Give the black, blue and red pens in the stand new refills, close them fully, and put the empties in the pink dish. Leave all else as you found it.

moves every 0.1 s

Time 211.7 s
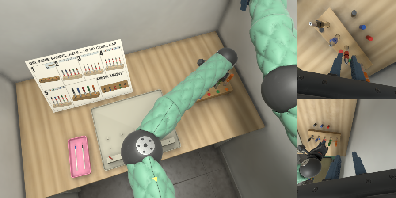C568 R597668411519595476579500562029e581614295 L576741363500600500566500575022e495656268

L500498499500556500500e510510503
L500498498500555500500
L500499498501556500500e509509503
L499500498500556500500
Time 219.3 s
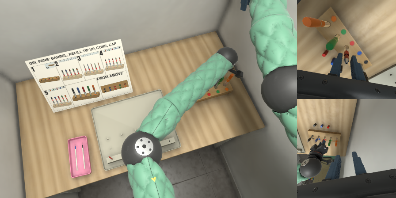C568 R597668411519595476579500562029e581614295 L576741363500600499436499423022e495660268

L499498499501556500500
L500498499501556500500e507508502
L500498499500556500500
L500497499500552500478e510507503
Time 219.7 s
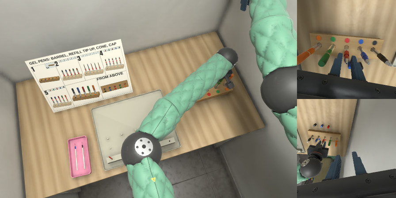C568 R597669411519595475579500562029e582615295 L576741363500600500400500496022e495660268

L499498498500533500500
L499498498500512500500
hold
hold
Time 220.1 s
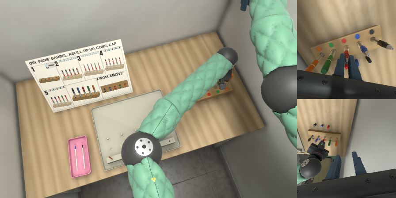C568 R597668411519595476579500562029e581614295 L576741363500600500403500526011e495660268

hold
L500499499500496500500
L500499498500477500500
L500499498500456500500e508506502
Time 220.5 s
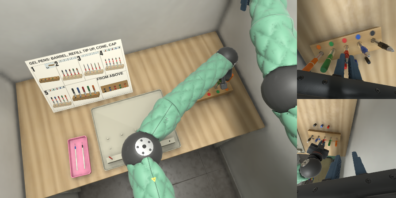C568 R597668411519595476579500562029e581614295 L576741363500600500401500512011e495660268

L500499498501445500500
L500499498500444500500e508507502
L499499499500443500500
L499499499500444500500e507507501
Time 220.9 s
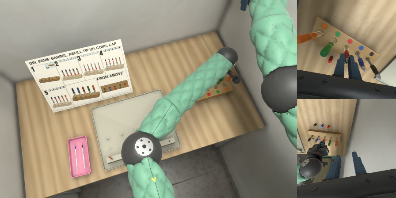C568 R597668411519595476579500562029e582614295 L576741363500600500423499436011e495660268

L500499498500443500500
L500499498500444500500e508505502
L500499499500445500500
L500499499501444500500e509506503
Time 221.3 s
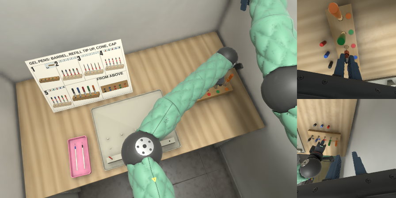C568 R597668411519595476579500562029e582614295 L576740363500600499496499400011e495659268

L500499498501444500500
L499498498500444500500e506505501
L499498499500444500500
L500498499500445500500e508506502
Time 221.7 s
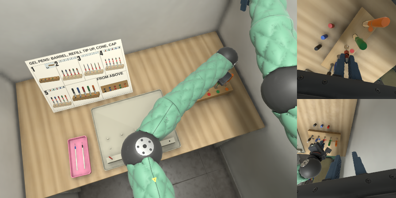C568 R597669411519595475579500562029e582615295 L576740363500600500572500431011e495659268

L500498499500445500500
L500498499501445500500e508504502
L499498498501444500500
L499498498501444500500e506506502
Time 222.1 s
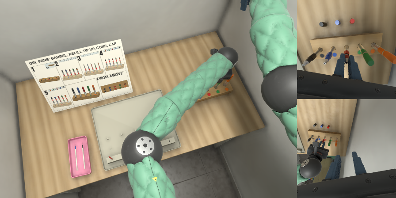C568 R597668411519595476579500562029e581613295 L576740363500600500600500507011e495657268

L499499499500445500500e509505503
L500498500500444500500
L499498499500443500500e509504503
L499499498501443500500
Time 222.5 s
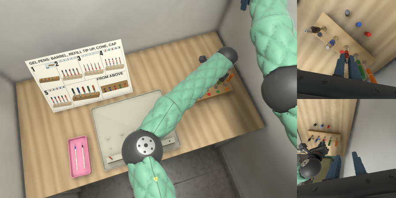C568 R597669411519595475579500562029e582614295 L576740363500600500563500578011e496656268

L499498498501443500500e508505503
L500497498500448500500
L500493499500468500500
L500489499
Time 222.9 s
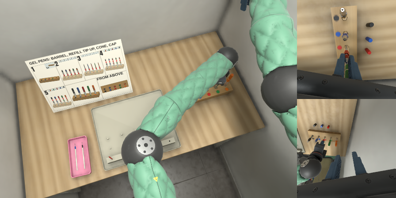C568 R597668411519595476579500562029e581614295 L576740363500600500498500600011e496656268

L499485499500498500500e505498503
L499485498
L500489498
hold
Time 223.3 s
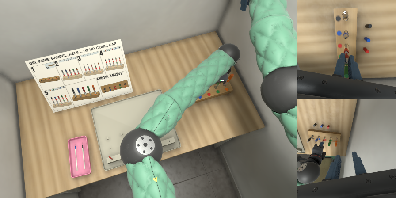C568 R597668411519595476579500562029e582615295 L576735363500600500497500600011e495652268

hold
hold
L499491498
L500482496
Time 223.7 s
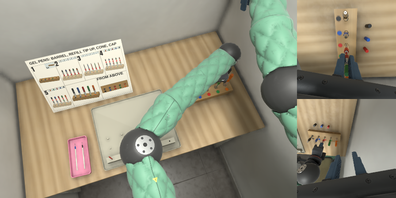C568 R597669411519595475579500562029e582615295 L576732363500600500497500600011e495652268

L502479490501502500500
L505484482500504500500
L508492471500506500500e494499498
L510502464500508500500e490502496
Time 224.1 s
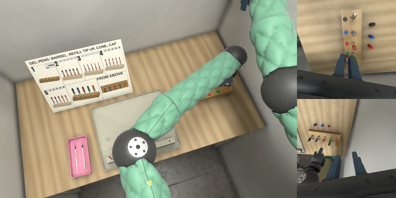C568 R597668411519595476579500562029e582615295 L578728354500600501504499600011e491647266

L510518463500510500500e491514497
L508533466499510499500e493524498
Re515515514 L505547473499510499500e498532500
L503552481500509500500e503536501
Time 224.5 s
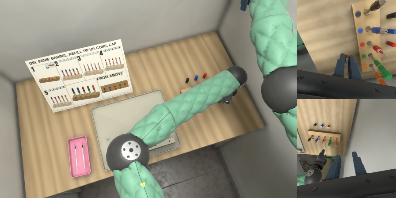C568 R597668411519595476579500562029e582615295 L581744342500600500518500598011e486652265

L502555485500508500500e507537502
L501549490500507500500e506534500
L500537494e507529500
L500529496e507525500
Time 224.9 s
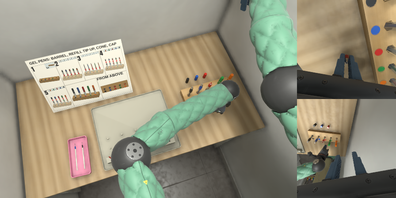C568 R597668411519595476579500562029e582615295 L582764338500600500526500597011e487664265

L499518498
L499511499
L499504500
hold
hold
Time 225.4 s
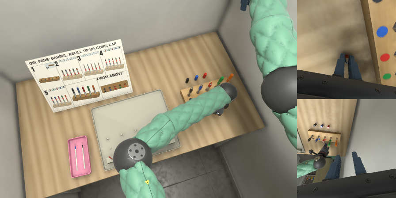C568 R597668411519595476579500562029e582615295 L582768338500600500526500597011e488668265

L500500498500501500515
hold
hold
hold
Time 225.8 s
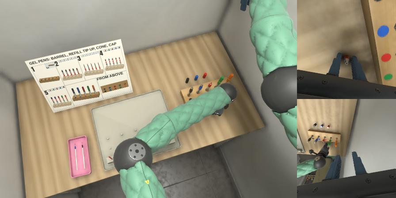C568 R597669411519595475579500562029e582615295 L582769338500600500527500596026e488668265

L499496499
L499490499
L500482499
L500475499
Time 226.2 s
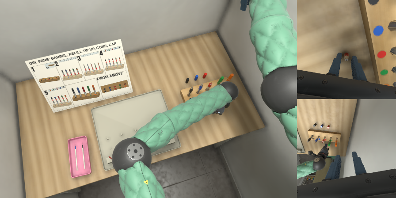C568 R597668411519595476579500562029e582615295 L582764338500600500527500596026e488667265

L499471499500501500494e500489501
L498469500500505500500
L498468501500510500500
L497468504500516500500
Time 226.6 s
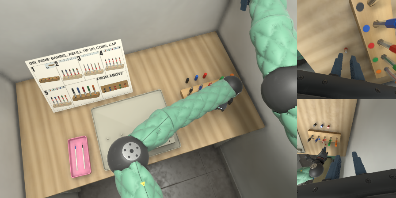C568 R597668411519595476579500562029e582615295 L581751339500600500537500593020e486659264

L495465507500522500500e500489500
L494465510500525500500e502488501
L495466513500526500500e504491501
L495470516500527500500e507497503
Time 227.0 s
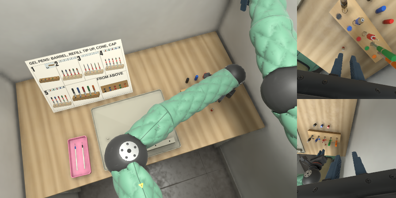C568 R597668411519595475579500562029e582615295 L579737344500600500568500573020e485652264

L494473520500527500500e512496505
L494479523500528500500
L495482525500528500500
L495487526500526500500
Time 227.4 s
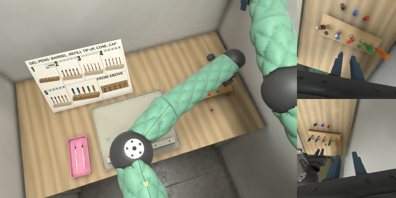C568 R597668411519595476579500562029e582615295 L577729355500600499592500539020e489649266

L495492525501522500500
L496496518501516500500e518509507
L498497511501510500500e516507506
L498497505
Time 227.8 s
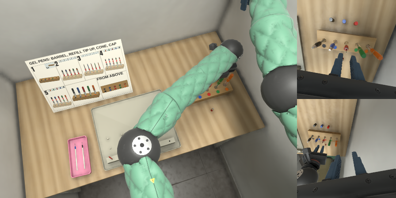C568 R597668411519595476579500562029e581614295 L576728363501600500598500519020e494650268

hold
L499498499500500500500
hold
hold
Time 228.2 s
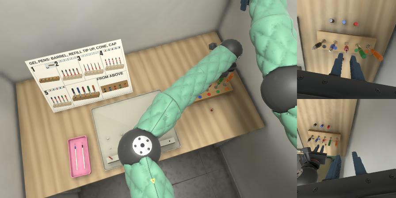C568 R597668411519595476579500562029e581614295 L576728363501600500598500519020e494650268

L500505498
L500512497
L500519498
L500522499
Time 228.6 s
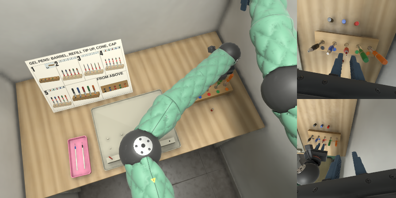C568 R597668411519595476579500562029e581614295 L576735363500600500598500519020e494653268

L500520498
L500515498e510514503
L499507498
hold
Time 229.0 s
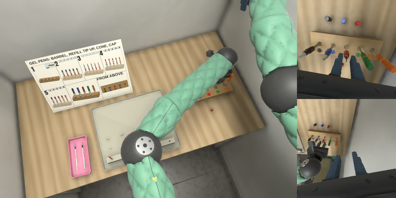C568 R597669411519595475579500562029e581615295 L576741363500600500598500519020e495657268

hold
L500498499500500500480
hold
hold
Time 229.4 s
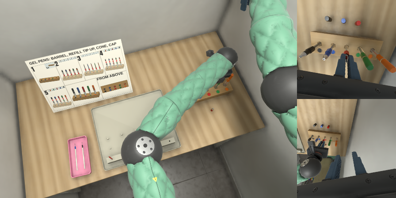C568 R597668411519595476579500562029e582614295 L576740363500600500598500519005e495657268

hold
L500497498
L499491498
L499481498
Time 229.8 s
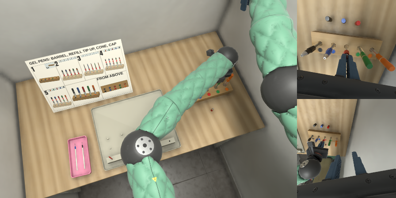C568 R597668411519595476579500562029e582615295 L576738363500600500598500519004e495656268

L500469499
Re516515514 L500459498e505486502
L500454498e506481502
L499454498
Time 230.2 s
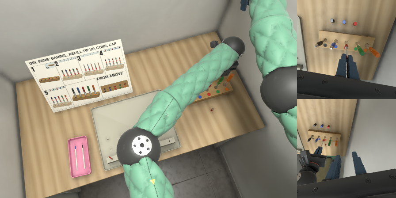C568 R597668411519595476579500562029e582615295 L576722363500600500598500518004e494647267

L499456499
L499456499
L500466498
L500476498e509493503
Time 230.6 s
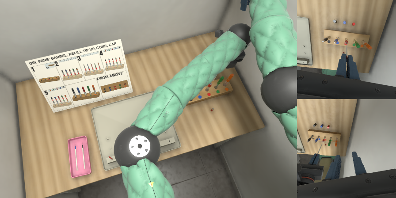C568 R597668411519595476579500562029e582615295 L576706363500600500598500519004e493640267

L499487499e508499503
L499494499
hold
hold
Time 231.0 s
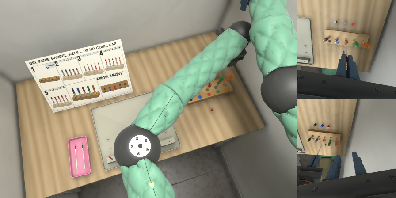C568 R597669411519595476579500562029e582615295 L576704363500600500598500519004e493637266

L492495496
L482492493498500500500
L467488488495500499500
L456486483493500499500e476504490
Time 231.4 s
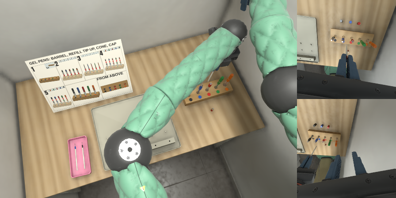C568 R597668411519595476579500562029e581614295 L566701360501600495598500519004e487637264

L445485481493500498500e469501486
L441487478492500498500e468503485
L440492476492500499500e468507484
L441494476492500499500e469509483
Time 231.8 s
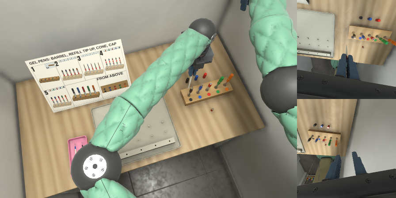C568 R597668411519595476579500562029e582614295 L541697352503599485598500519004e470635256

L442498475492500498500e469510481
L440501474492500498500e470511481
L441503473492500499500e472511480
L443505472493500499500e474512481
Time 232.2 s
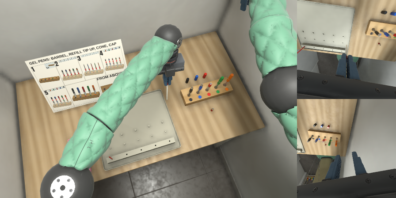C568 R597668411519595476579500562029e582615295 L515698341505596474598500519004e454637245

L442508471493500499500e475512481
L442510470493500499500e476512480
L445511471493499499500
L445512470493499499500
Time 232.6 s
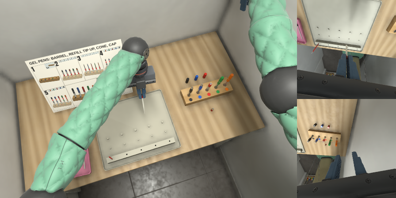C568 R597668411519595476579500562029e582615295 L490703329508593464598500520004e439640232

L446514469493500499500e481514480
L448515469494500499500e483512481
L447517468494500499500e484515482
L450518468494500499500e486516483
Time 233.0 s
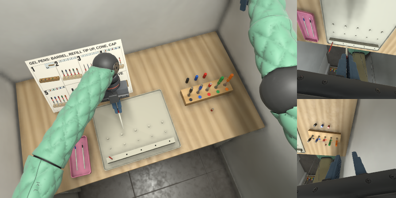C568 R596668411519595476579500562029e582615295 L467711316509589456598499520004e428644220

L449520467494500499500e487514483
L450519468494500500500e490507485
L451520467494500500500e492502487
L453521467495501499500e493504489
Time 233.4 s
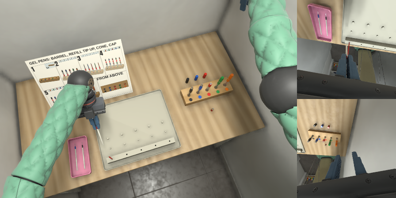C568 R596668411519595476579500562029e582615295 L444720303511585448598500520004e421645208

L453522466495500499500e492513487
L453523465495500499500e493516489
L456522467495500499500
L460520470496500500500
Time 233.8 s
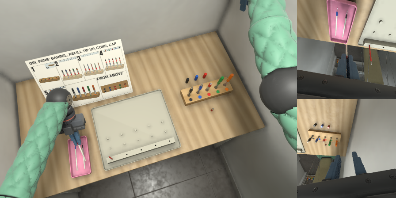C568 R596668411519595476579500562029e582615295 L424731289513581442598499520004e415649198

L472514478497500500500
L483509485498500500500
L494503493
L499499497
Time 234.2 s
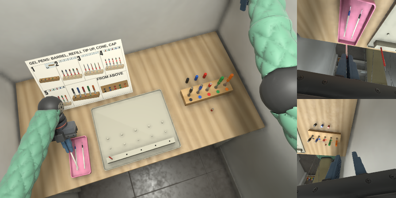C568 R597668411519595476579500562029e583615296 L417735284513579440598499520004e413652194

hold
hold
hold
hold
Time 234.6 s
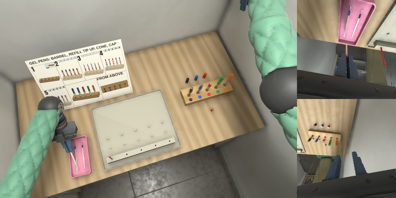C568 R596668411519595476579500562029e582615296 L417735284513579440598500520004e413652194

L502498500
hold
hold
L502498500
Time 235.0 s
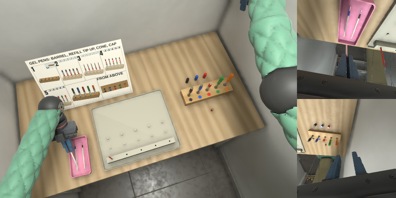C568 R597668411519595476579500562029e582615296 L417735284513579440598500520004e413652194

hold
hold
L501506497500499501509
L501515495e505509513
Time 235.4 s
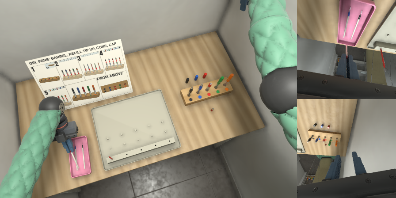C568 R597668411519595476579500562029e582615296 L417737283512579440598500521004e413652194

L501522495500499500500
L501524498501499500500
L500524504504499501500
L499521510508499502500
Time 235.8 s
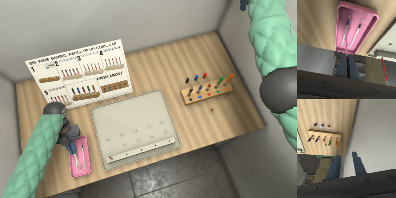C568 R596668411519595476579500562029e583615296 L417748284513581443598500522005e413656195

L498518514512500503500
L498518514514500504500
L498518513515500504500e502508504
L498519511514500503500e502509503
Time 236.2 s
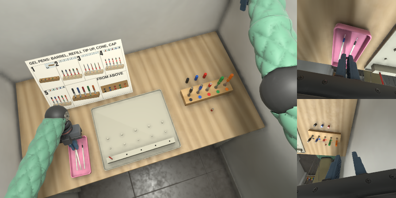C568 R596668411519595476579500562029e582615296 L415756290509591460598500522005e412659193

L499521509514500503500
L500523506514500504500
L500518503512500503500
L501512501509500502500
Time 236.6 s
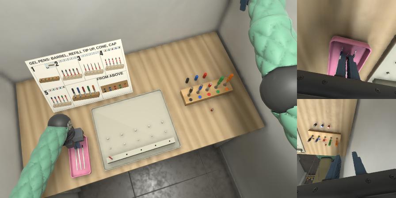C568 R596668411519595476579500562029e582614296 L415766293505597477598500522005e410662187

L501506500
L501501499502500501500
hold
hold
L501498499500500500514
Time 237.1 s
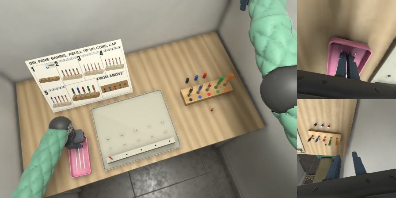C568 R597668411519595476579500562029e582614296 L415767293504598480598500522005e410662185

L501498499500500500505
hold
hold
L501498500501500500500
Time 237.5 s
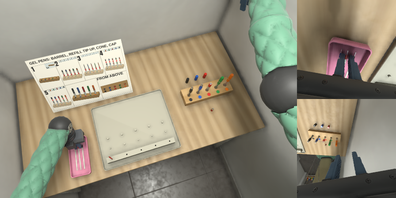C568 R596668411519595476579500562029e582614296 L415767293504598480598500522010e410662185

L502492500503500501500
L501485500505500501500
L501476501507500502500
L501469502509500503512
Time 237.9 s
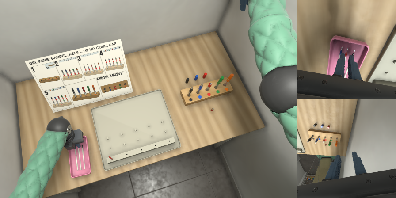C568 R596668411519595476579500562029e582614296 L415762293503599487598500522010e408660180

L502468503510500502500
L504472505509499502500e498494494
L512478509505496501500e502494508
L522482513502493501500
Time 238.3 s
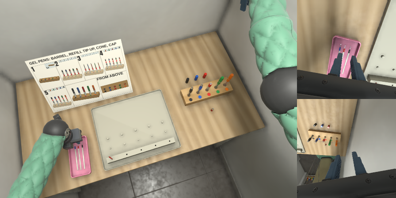C568 R597668410519595476579500562029e583615296 L417750296500600499597500524022e406656175

L534481514501490500500
L542480509500487500500
Re511512510 L546475499500486500500e504493513
L546474486500486500500e501491505
